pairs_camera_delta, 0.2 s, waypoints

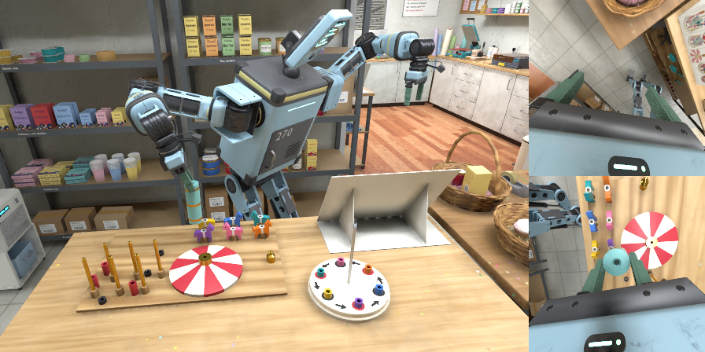R -226 25 1039, 34 80 49, 25 43 -87, 43. L 630 -323 1433, 2 90 44, -69 33 -64, 110. Base. Camera 727, -2 -90 -44

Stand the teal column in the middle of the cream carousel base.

R: position x=+44 y=-11 z=-27 rotation rx=+0.0 ry=+10.5 rz=+4.7 grip=-10 | L: position x=+0 y=+0 z=+0 | base forward=+0 left=+0 turn_left=+0.0
